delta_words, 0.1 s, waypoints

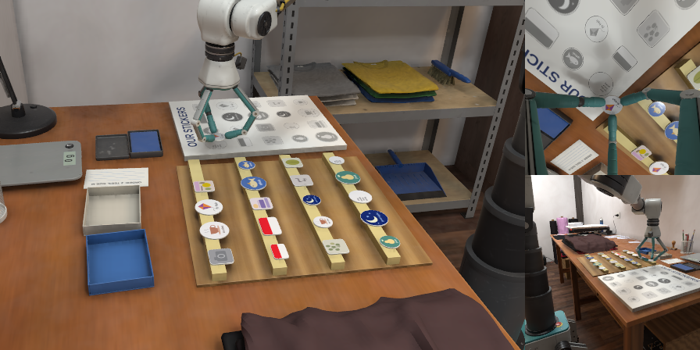R -66 605 1166, -1 100 0, 47 0 -88, 28, tips 0 -20 167, 19 11 168, -18 10 167. Base. Camera 636, 3 50 87, 100 -6 0

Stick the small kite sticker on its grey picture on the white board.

R right 27 down 2 away 76 cw 2 tipright 1 close 15t500507497i490495495m509495495 B500500500
